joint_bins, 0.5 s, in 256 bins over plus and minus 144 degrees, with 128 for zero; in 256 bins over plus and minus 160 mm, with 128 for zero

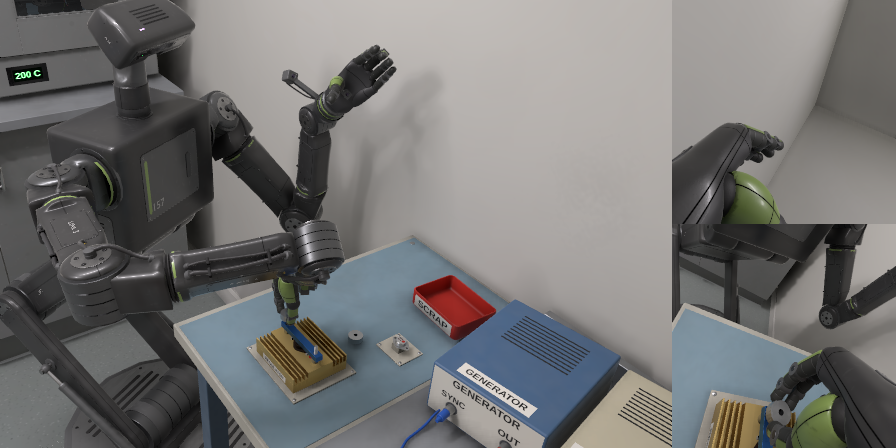R joints 96 37 -87 76 130 -98 -87, 459 -159 79, 0 0 -100, -67 74 0, 17, tips 14 31 123, 24 63 125, 5 63 125, -10 43 55, -22 42 50. L joints 35 15 1 138 32 -36 70, 418 144 393, 44 -83 33, -48 -53 -69, 96, tips 15 12 123, 21 -106 124, 4 -106 125, -13 -107 122, -28 -104 102. Torso joints 296. Base. Camera 861 -874 756, -35 78 -52, 90 44 5

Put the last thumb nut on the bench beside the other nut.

130 126 127 128 129 134 136 5 128 128 128 128 128 128 128 128 128 128 128 128 128 128 128 128 128 128 128 128 128 128 255 128 128 128 128 128 128 128 128 128 128 128 128 128 128 128 127 128 128 128
